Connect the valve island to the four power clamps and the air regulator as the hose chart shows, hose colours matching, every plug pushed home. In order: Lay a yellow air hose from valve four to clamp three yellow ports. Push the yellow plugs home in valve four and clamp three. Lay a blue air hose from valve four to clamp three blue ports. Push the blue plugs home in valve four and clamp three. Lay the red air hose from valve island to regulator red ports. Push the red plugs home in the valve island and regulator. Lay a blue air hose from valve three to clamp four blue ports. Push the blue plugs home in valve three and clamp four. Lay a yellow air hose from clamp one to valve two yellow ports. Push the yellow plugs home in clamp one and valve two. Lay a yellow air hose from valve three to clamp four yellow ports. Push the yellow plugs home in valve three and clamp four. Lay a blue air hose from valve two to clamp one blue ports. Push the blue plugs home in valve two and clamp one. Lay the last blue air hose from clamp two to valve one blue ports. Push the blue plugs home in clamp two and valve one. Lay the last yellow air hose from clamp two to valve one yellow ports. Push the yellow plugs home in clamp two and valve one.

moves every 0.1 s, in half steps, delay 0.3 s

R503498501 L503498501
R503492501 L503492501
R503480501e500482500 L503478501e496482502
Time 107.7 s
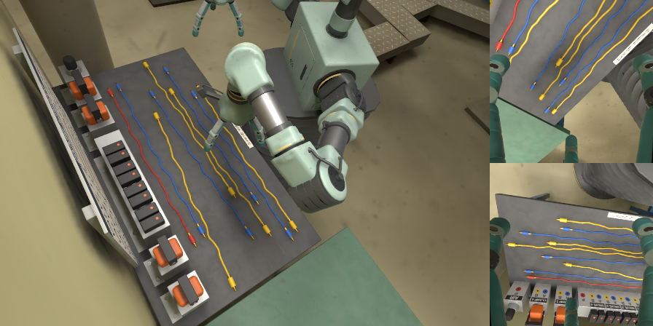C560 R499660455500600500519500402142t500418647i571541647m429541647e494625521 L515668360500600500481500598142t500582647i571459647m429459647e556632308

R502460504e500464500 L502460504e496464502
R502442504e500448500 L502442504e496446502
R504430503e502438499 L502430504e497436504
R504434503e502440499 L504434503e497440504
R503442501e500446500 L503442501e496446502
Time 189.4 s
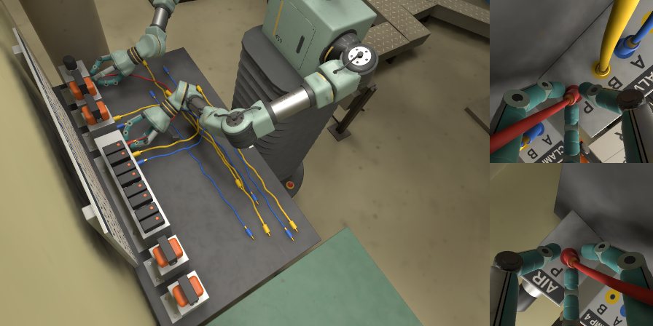C560 R394727447417542463551528418029t500478647i519511647m480511646e462674531 L437727381433542439554472421023t500519646i517491647m482490646e523677369

R523468511515512454500 L517468512535486467500
R524458517511518456500 L526458511536482473500
R527448522508524458500 L535446511537476479500
R530440528504530460500 L545440509534472483500
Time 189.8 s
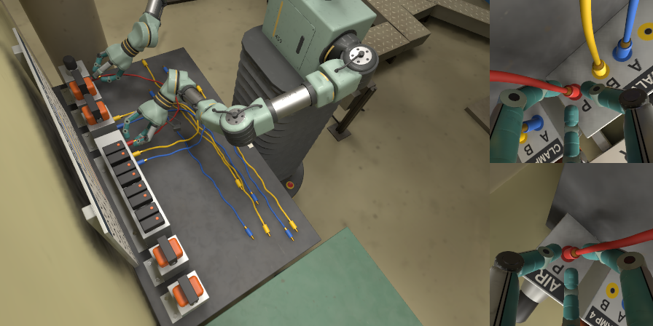C560 R397723448430566474552523418028t500479647i519511647m481511646e457663528 L439724383448567447554477419027t500521646i519489647m481489646e520669367

R532438528501532462500e489446492 L549438504533468485500
R534448523499536467500 L559448488529464487500
R538460512498536474500 L570460466525462492500
R544478498499538480500 L585478443520460494500
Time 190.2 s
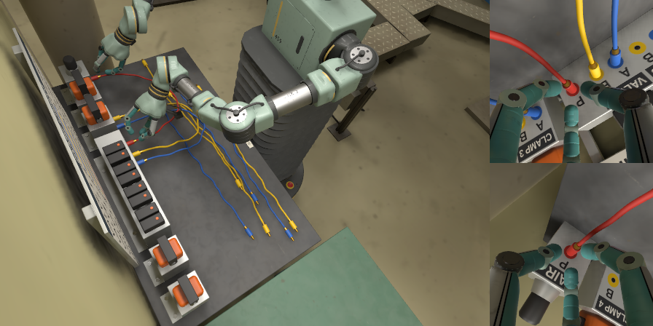C560 R401717452443580484547516413027t500479647i519511647m481511646e456656527 L444717385462581455561485422027t500521646i519489647m481489646e520664365

R548490484499538485500 L598490423514458497500
R551500476499540489500 L607500410510458497500
R553504475498540492500 L610504404508458498500
R553504475498540492500 L610506404508458498500
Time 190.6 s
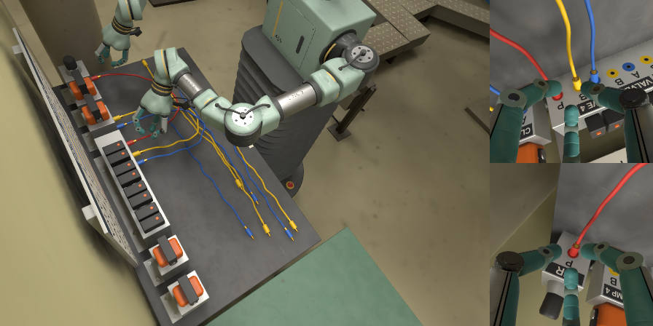C560 R407710454455589494528507404027t500479647i519511647m481511646e454649524 L457711380476589462577493436027t500521646i519489647m481489646e525657354

R553504475498540492500 L611506405510456497500
R553504475498540492500 L609504406510456497500
R552504474498540492500 L611506405510456497500
R552506474498538492500 L610506404508458498500e599494430
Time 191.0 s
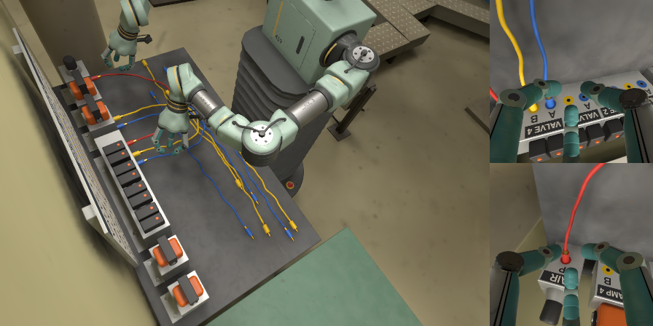C560 R415711451459591502509506401027t500479647i519511647m481510646e452648519 L472712366485591462588495453027t500521646i519489647m481489646e534654342

R552504474498538492500 L611506405508458498500e601502438
R553504475498538492500 L609506406508458498500
R553504475498540492500 L609504406508458498500
R553506475498540492500 L608504404509458500500
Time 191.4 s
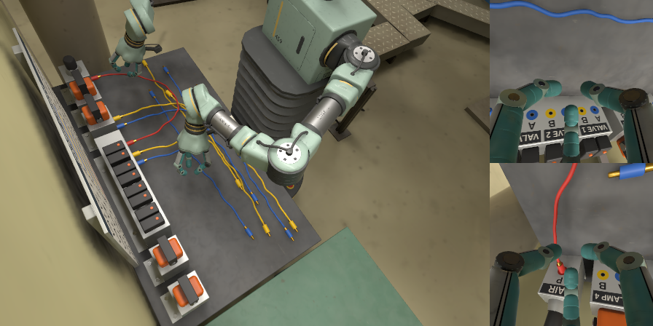C560 R424713447465593510484504401027t500479647i519511647m481510646e450646509 L492713349496593465598497479027t500521646i519489647m481489646e553651327

R553506475497540490500 L608506404508458498500
R551504476497540490500 L608506404508456498500
R549506477497540490500 L608506407508456498500
R545518479498540492500 L599518416509456500500
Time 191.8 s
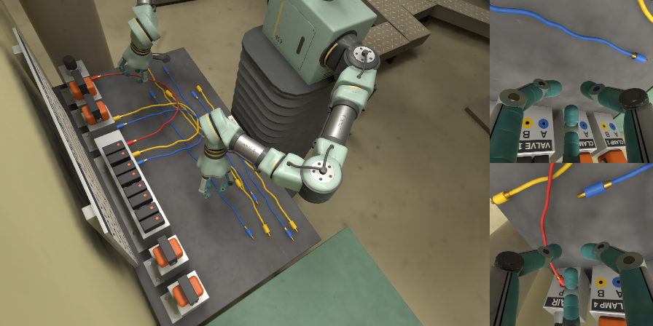C560 R431714443471595515465504406027t500479647i519511647m481511646e450644503 L508714335503595469600497499027t500521646i519489647m481489646e567650320

R538534483498538492500 L584532428509458500500
R528560488496536493500 L560558449508460498500
R515576495496534493500 L536574468508464498500
R506562499497524495500 L516560487504476500500
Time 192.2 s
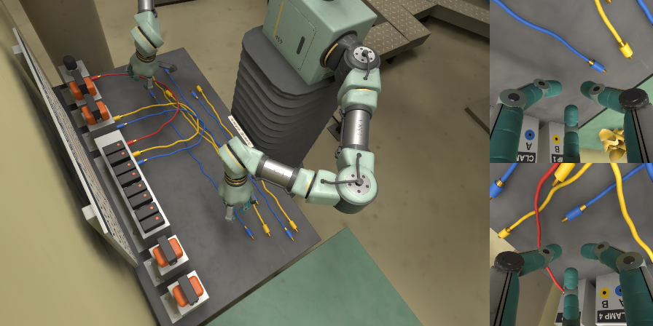C560 R440716439481596520443506418027t500479647i519511647m481511646e449642495 L527717318511596476596495527027t500521646i519489647m481489646e590650315

R504536503 L507534496502486499500
hold
hold
hold
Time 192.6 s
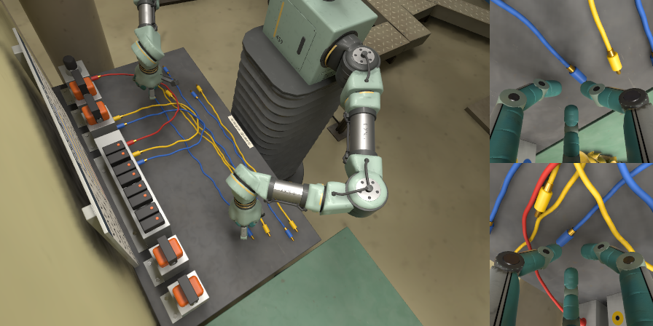C560 R443727437489597521430507429027t500479647i519511647m481511646e450648492 L533727312516597483590493544027t500521646i519489647m481489646e592655315

hold
hold
R499498503
R497500504 L498496505
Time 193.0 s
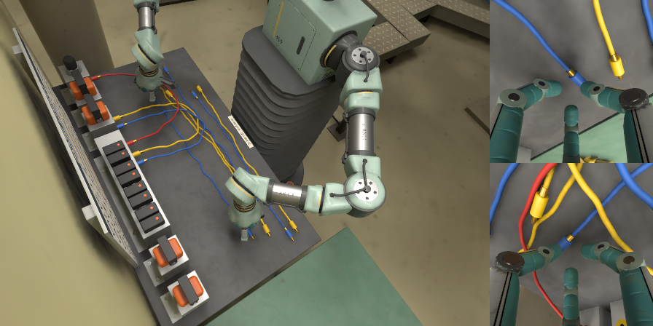C560 R444728437489597521429507430027t500479647i519511647m481511646e450649492 L533728312516597483589493545027t500521646i519489647m481489646e592655315

L498496505
L498496505
hold
hold
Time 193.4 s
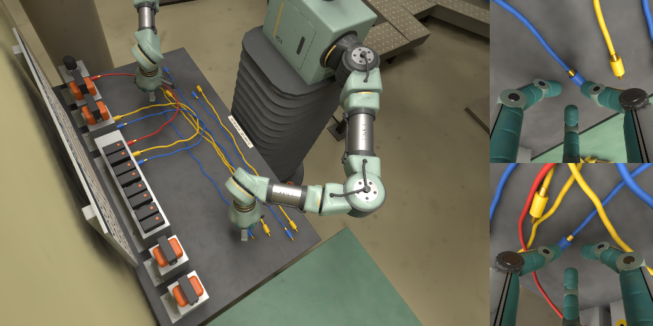C560 R443728437489597521429507430027t500479647i519511647m481511646e450649492 L533728312517597483589493545027t500521646i519489647m481489646e592655315

hold
Lt500507501i493504501m506504501
hold
Lm506504501
Li492505499m507504500
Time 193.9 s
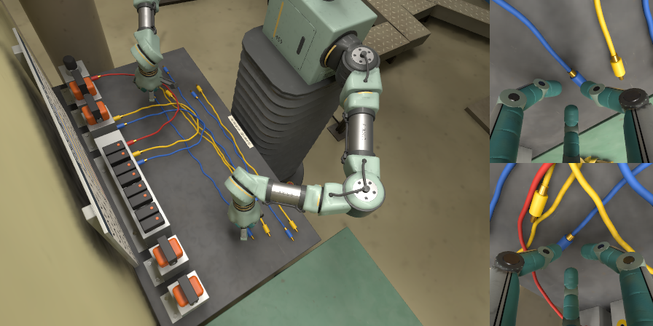C560 R443728437489597521429507430027t500479647i519511647m481511646e450649492 L533728313517597483589493545026t500522646i518490647m482489646e592655315

Lm507504499
hold
Li498501499
hold
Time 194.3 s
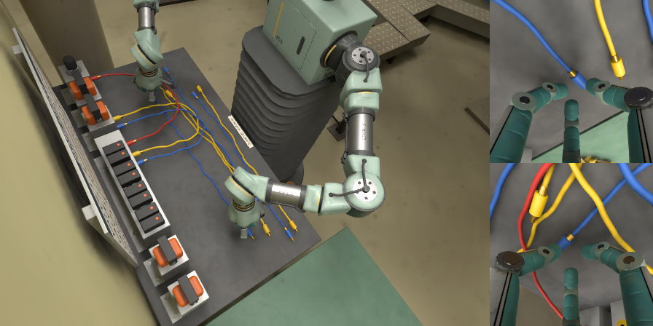C560 R443728437489597521429507430027t500479647i519511647m481511646e450649492 L533728313516597483589493545017t500528647i509495648m490494647e592655315

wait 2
Rt500493500i493496500m507496501
Ri493496501
hold
Ri492496500m508496500
Ri494497499m506497499
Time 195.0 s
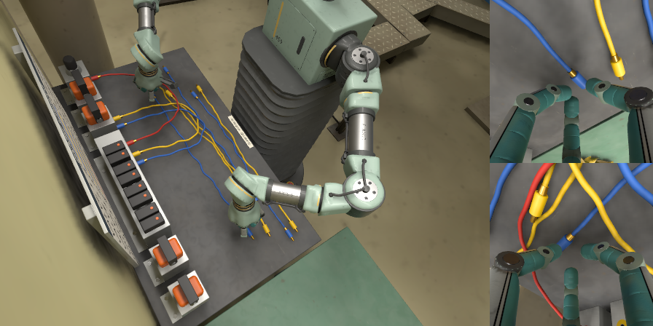C560 R443728437489597521429507430025t500475647i516509647m484509647e450649492 L533728313517597483589493545014t500528647i507496647m492496647e592655315

hold
hold
hold
hold
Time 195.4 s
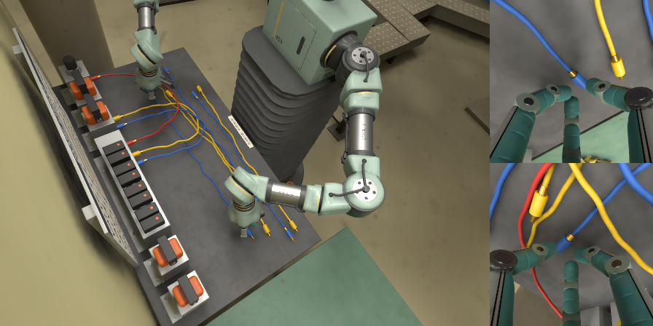C560 R443728437489597521429507430017t500472647i509505648m491505647e450649492 L533728313517597483589493545014t500528647i507496647m492496647e592655315

R502512504 L501514502
R502528504 L502528504
R504536503 L502536504
R504534503 L502532504
R505526504 L503526505
R503518505 L505518504
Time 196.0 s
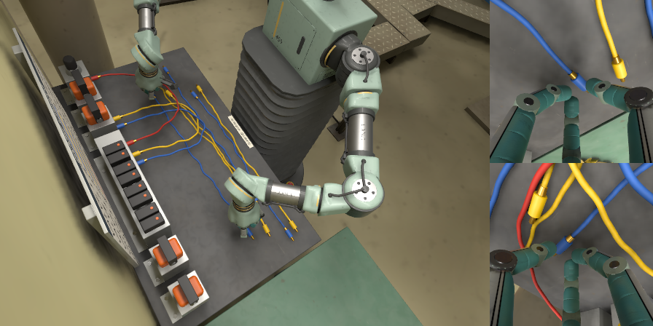C560 R443730438489597521429507430015t500472647i508505647m492504647e450650492 L533730313517597483589493545014t500528647i507496647m492496647e591656315

R502510504
R502504504
hold
Ri500499500
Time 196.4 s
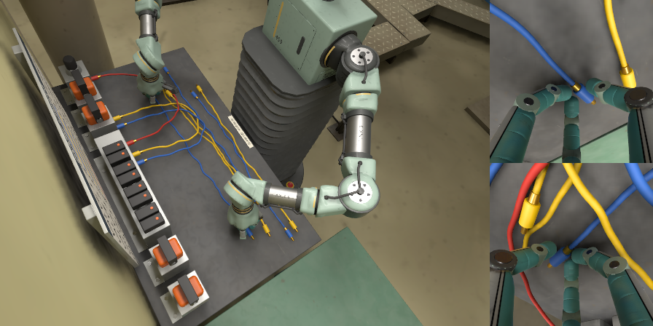C560 R443735438489597521429507430015t500472647i508505647m492504647e450654492 L533736313517597483589493545014t500528647i507496647m492496647e591659316

hold
hold
R502498504i501499501 L501498502i500499501
hold
Ri502500501
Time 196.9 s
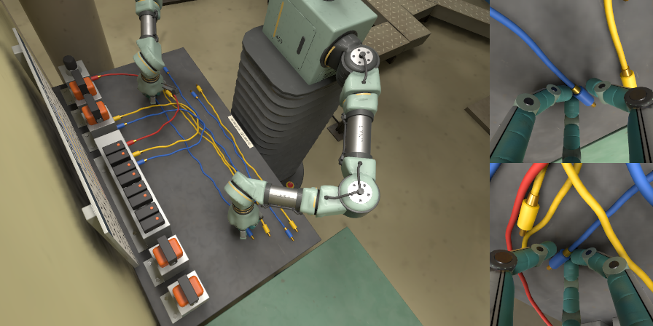C560 R443736438489597521429507430014t500472647i507504646m492504647e450654492 L533736313516597483589493545013t500528647i507496646m492496647e591659316

Li500498501
Ri502501501 Li501498501
Ri503501501
Ri503502501 Li502497501
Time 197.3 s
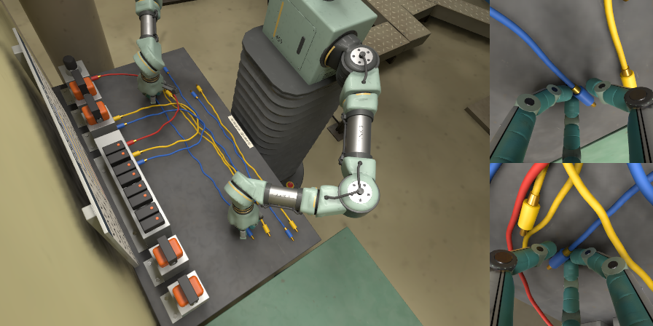C560 R444736438489597521429507430014t500472647i507503647m492504647e450654492 L533736313516597483589493545013t500528647i507496647m492496647e591659316

hold
L501498502t500497501i502497500
Ri502502501
Li502497501
Ri502502502 Lt500496501
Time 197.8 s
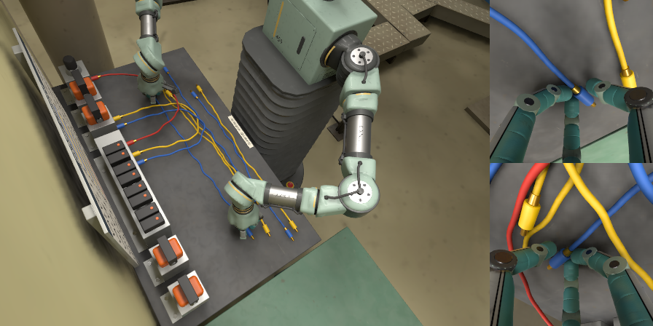C560 R444736438489597521429507430014t500472647i507504646m492504647e450654492 L533736313517597483589493545013t500527647i507496646m492496647e591659316

Ri501502501 Li500500501
Ri500501501 Lt500496501i499501501
Lt500496501i498503500
Ri500501501 Lt500496501i498503500m502500500
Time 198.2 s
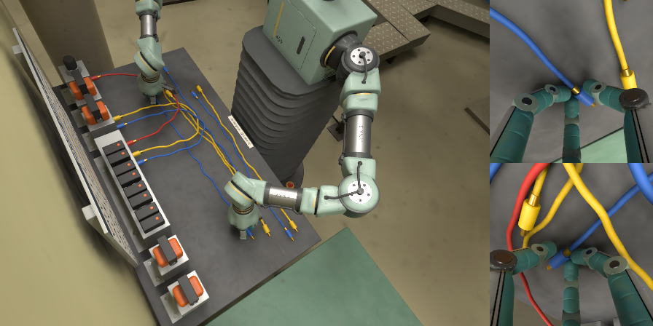C560 R444736438489597521429507430014t500472647i507504646m492504647e450654492 L533736313517597483589493545012t500524649i507495646m492496647e591659316

R501498502i500501501 Lt500495500i498504499
Lt500493499i499503499m503501499
Lt500491497m502501499
Ri501501500 Lt500488496i501502499m501501499
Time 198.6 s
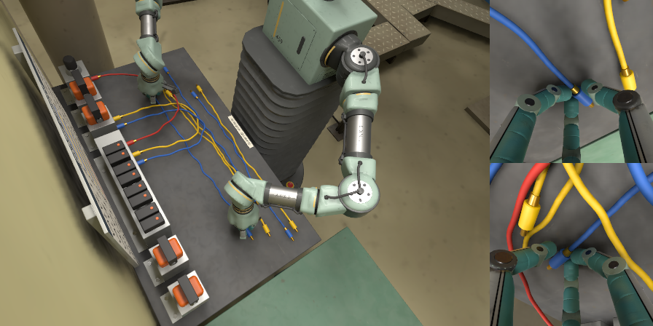C560 R444736438489597521429507430014t500472647i507504647m492504647e450654492 L533736313517597483589493545010t500522651i507496647m492495647e591659316

Lt500487495i502501499m501503498
Li503501499m501504498
Rt500504501 Lt500487495i502502499m500506498
Rt500503502i502501500 Lt500487494i500504499m501507498
